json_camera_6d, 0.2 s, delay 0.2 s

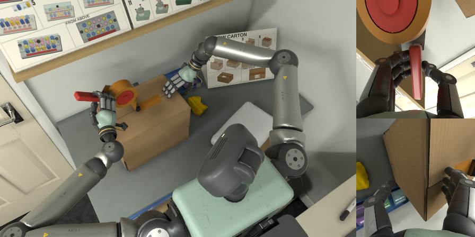R -2 -122 1307, -48 71 52, -69 6 -72, 105, tips 0 -56 146, 23 68 146, 0 67 145, -23 67 146. L -298 -76 1041, -34 -80 50, -70 57 43, 17, tips 0 20 145, 23 -18 148, 0 -14 146, -23 -11 144. Camera 1258, 1 -56 -83
{"right": {"position": [-0.002, -0.122, 1.307], "rotation": [0.535, 0.707, -0.463, -0.695, 0.056, -0.717], "gripper": 0.105, "thumb": [0.000, -0.056, 0.146], "index": [0.023, 0.068, 0.146], "middle": [0.000, 0.067, 0.145], "ring": [-0.023, 0.067, 0.146]}, "left": {"position": [-0.298, -0.076, 1.041], "rotation": [0.625, 0.201, 0.754, -0.701, 0.570, 0.429], "gripper": 0.017, "thumb": [0.000, 0.020, 0.145], "index": [0.023, -0.018, 0.148], "middle": [0.000, -0.014, 0.146], "ring": [-0.023, -0.011, 0.144]}}

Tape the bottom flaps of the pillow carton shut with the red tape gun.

{"right": {"position": [-0.003, -0.118, 1.312], "rotation": [0.532, 0.704, -0.471, -0.712, 0.070, -0.699], "gripper": 0.090, "thumb": [0.000, -0.056, 0.146], "index": [0.023, 0.062, 0.147], "middle": [0.000, 0.061, 0.147], "ring": [-0.023, 0.060, 0.147]}, "left": {"position": [-0.361, -0.039, 1.029], "rotation": [0.644, 0.173, 0.746, -0.681, 0.575, 0.455], "gripper": 0.002, "thumb": [0.000, -0.004, 0.134], "index": [0.023, -0.003, 0.142], "middle": [0.000, -0.002, 0.141], "ring": [-0.023, -0.003, 0.141]}}
